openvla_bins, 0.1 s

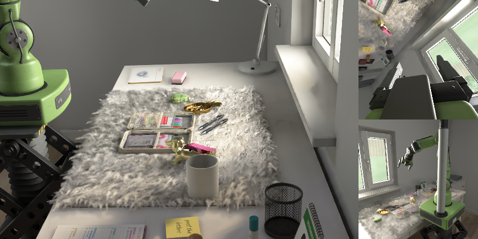R -71 -362 1506, 73 68 8, 51 -61 61, 94. Camera 697, -5 -92 -39

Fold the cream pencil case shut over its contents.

130 134 142 141 141 134 146
